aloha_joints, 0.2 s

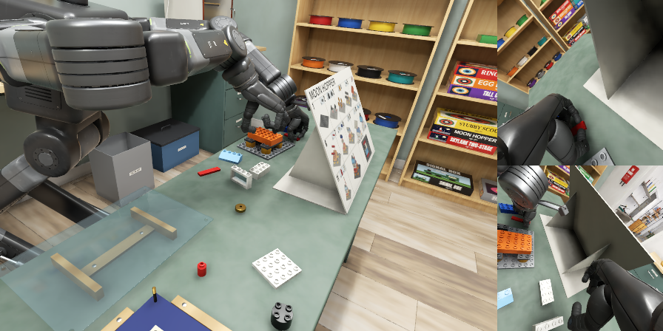R joints 107 42 -95 114 62 -71 67, 532 -101 897, 1 -1 -100, 98 20 0, 24, tips 17 19 106, 16 74 108, 6 43 74, -10 40 66, -22 39 59. L joints 104 20 -120 69 65 -72 107, 669 205 759, 0 0 -100, -69 -73 0, 4, tips 18 -33 106, 18 -59 108, 6 -44 66, -10 -41 58, -22 -40 53. Torso joints 189. Base. Camera 492 -760 1173, 1 87 -49, 100 3 8
[1.810, 0.341, -2.094, 1.212, 1.142, -1.254, 1.868, 0.04, 0.018, -0.033, 0.106, 0.018, -0.059, 0.108, 0.006, -0.044, 0.066, -0.010, -0.041, 0.058, -0.022, -0.040, 0.053, 1.874, 0.725, -1.652, 1.992, 1.078, -1.243, 1.170, 0.25, 0.017, 0.019, 0.106, 0.016, 0.074, 0.108, 0.006, 0.043, 0.074, -0.010, 0.040, 0.066, -0.022, 0.039, 0.059, 0.189, 0.000, 0.000, 0.000]

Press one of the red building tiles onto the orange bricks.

[1.804, 0.311, -2.104, 1.152, 1.164, -1.234, 1.842, 0.00, 0.018, -0.036, 0.104, 0.019, -0.054, 0.106, 0.006, -0.045, 0.064, -0.010, -0.041, 0.058, -0.021, -0.041, 0.052, 1.873, 0.725, -1.653, 1.992, 1.077, -1.242, 1.170, 0.25, 0.016, 0.019, 0.107, 0.016, 0.075, 0.108, 0.006, 0.043, 0.073, -0.010, 0.041, 0.066, -0.021, 0.039, 0.058, 0.190, 0.000, 0.000, 0.000]
